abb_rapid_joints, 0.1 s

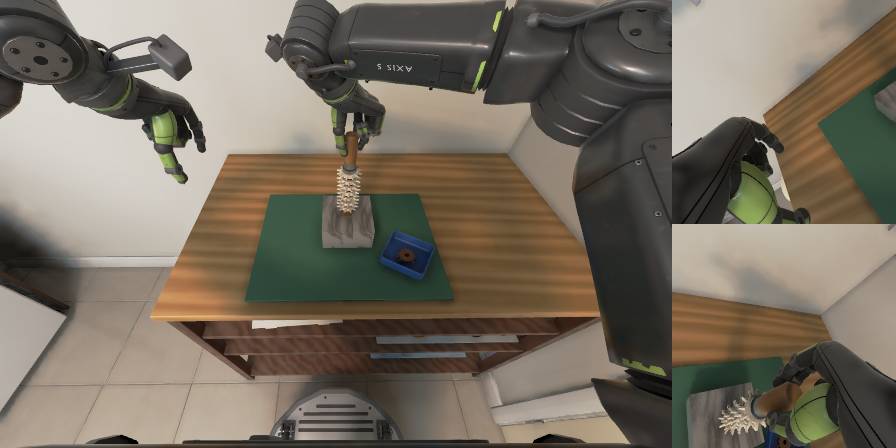R joints 116 6 -103 76 -98 98 -74, 555 -30 1073, 0 0 -100, 74 -67 0, 24, tips 15 27 125, 24 66 126, 6 66 126, -10 40 66, -21 40 59. L joints 104 60 -74 117 79 -93 55, 455 241 1108, -1 1 -100, -100 0 1, 47, tips 15 -4 123, 15 -89 124, 6 -44 74, -10 -41 66, -22 -39 60. Torso joints 383. Base. Head 0 49. Camera 101 2 1349, 66 0 -75, 0 -100 0
T_ROB_R: MoveAbsJ [115.6,6.1,-103.0,75.6,-98.4,98.3,-73.9], vmax, fine, tool0;
T_ROB_R: g_MoveTo 23.9;
T_ROB_R: Set_thumb [15.1,27.3,124.7];
T_ROB_R: Set_index [24.0,66.3,125.7];
T_ROB_R: Set_middle [6.0,66.1,125.6];
T_ROB_R: Set_ring [-9.5,40.2,66.3];
T_ROB_R: Set_little [-20.8,39.5,59.1];
T_ROB_L: MoveAbsJ [104.5,59.8,-73.6,117.5,78.6,-92.8,55.5], vmax, fine, tool0;
T_ROB_L: g_MoveTo 47.0;
T_ROB_L: Set_thumb [15.1,-4.4,123.3];
T_ROB_L: Set_index [15.0,-89.0,124.1];
T_ROB_L: Set_middle [6.3,-43.8,74.0];
T_ROB_L: Set_ring [-10.0,-40.8,65.6];
T_ROB_L: Set_little [-21.5,-38.7,59.7];
Set_torso [382.9];
Set_base [0.0,0.0,0.0];
Set_head [-0.1,48.6];

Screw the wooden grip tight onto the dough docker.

T_ROB_R: g_MoveTo 8.0;
T_ROB_R: Set_thumb [16.0,39.7,120.9];
T_ROB_R: Set_index [22.7,59.5,123.4];
T_ROB_R: Set_middle [6.0,59.9,122.8];
T_ROB_R: Set_ring [-9.6,40.1,64.9];
T_ROB_R: Set_little [-20.7,39.5,58.1];
T_ROB_L: g_MoveTo 46.7;
T_ROB_L: Set_thumb [15.2,-4.3,123.3];
T_ROB_L: Set_middle [6.3,-43.9,73.6];
T_ROB_L: Set_ring [-10.1,-40.8,65.7];
T_ROB_L: Set_little [-21.3,-38.7,59.7];
Set_base [0.0,-0.1,0.0];
Set_head [0.0,48.6];
